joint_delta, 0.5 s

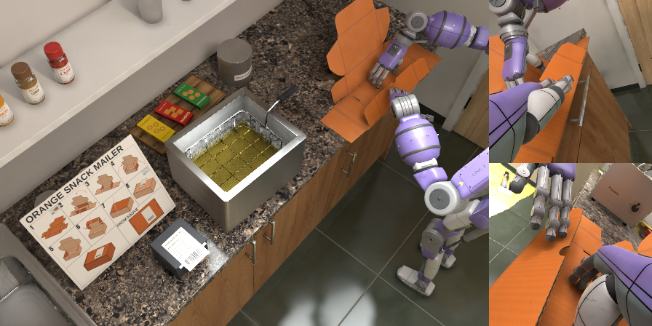R joints 54 14 -39 64 68 -76 -61, 503 -29 926, 2 1 -100, 8 100 1, 81, tips 15 -2 124, 21 95 125, 4 93 125, -13 96 121. L joints 18 34 -21 116 55 -71 -26, 370 109 936, 4 -7 -100, -52 85 -8, 30, tips 56 -104 74, 27 -143 96, 4 -153 102, -15 -145 98. Torso joints 536. Base. Camera 24 1225 2234, 38 -40 -83, -73 -68 -1

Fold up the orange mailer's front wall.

R499496498479497508489501t499502501i500500500m497507501r500500500 L551475467458456463532499t500500500i500500500m500500499r496498497 T499 B500500500
